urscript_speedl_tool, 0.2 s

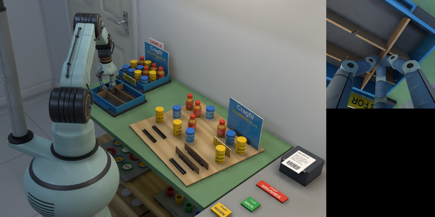R -274 1018 1727, 4 100 -4, -65 6 76, 1, tips 0 -9 147, 7 4 146, -6 4 146. Base. Camera 1064, 0 55 83, 100 0 0

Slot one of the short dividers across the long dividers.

speedl(in_tool([0.000, 0.000, 0.000, 0.00, 0.00, 0.00]), a=5)
rq_move(255)
set_thumb([0.000, -0.031, 0.020])
set_index([0.016, 0.025, 0.019])
set_middle([-0.020, 0.025, 0.015])
set_base([0.000, 0.000, 0.00])
